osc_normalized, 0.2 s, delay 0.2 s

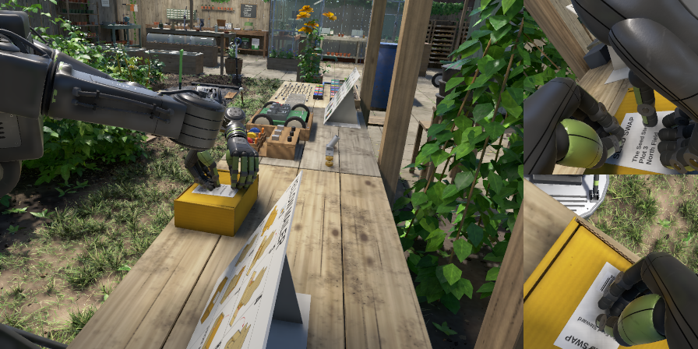R 475 19 93, 43 -35 -83, -63 54 -56, 3, tips 15 37 125, 21 55 125, 4 55 125, -12 57 122, -27 59 110. L 531 1 92, -21 -40 -89, 8 90 -42, 0, tips 14 -44 123, 21 -52 126, 4 -49 124, -13 -51 122, -27 -53 109. Base. Camera 132 -898 514, 44 82 -37, 89 -45 5

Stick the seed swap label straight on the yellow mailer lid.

[0.012, -0.017, 0.003, 0.000, 0.000, 0.000, 0.88, 0.000, 0.000, 0.000, 0.000, 0.000, 0.000, 0.000, 0.000, 0.000, 0.000, 0.000, 0.000, 0.000, 0.000, 0.000, 0.000, 0.000, 0.000, 0.000, 0.000, 0.000, 1.00, 0.000, 0.000, 0.000, 0.000, 0.000, 0.000, 0.000, 0.000, 0.000, 0.000, 0.000, 0.000, 0.000, 0.000, 0.000, 0.000, 0.000, 0.000]
